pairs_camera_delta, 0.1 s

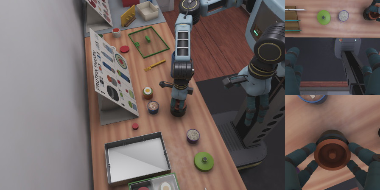R 169 38 970, 8 59 80, 31 -78 55, 53, tips 19 -35 131, 19 35 131, -19 35 131, -19 -35 131. L 301 20 625, 7 59 80, -20 -78 59, 112, tips 19 66 131, 19 -66 131, -19 -66 131, -19 66 131. Base. Camera 877, -8 -60 -80

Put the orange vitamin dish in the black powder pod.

R: position x=+0 y=+1 z=+0 rotation rx=+0.0 ry=+0.0 rz=+0.0 grip=-15 thumb thumb_x=+0 thumb_y=+2 thumb_z=+0 index index_x=+0 index_y=-4 index_z=-1 middle middle_x=+0 middle_y=-4 middle_z=+0 ring ring_x=+0 ring_y=+3 ring_z=+0 | L: position x=+0 y=+0 z=+0 | base forward=+0 left=+0 turn_left=+0.0
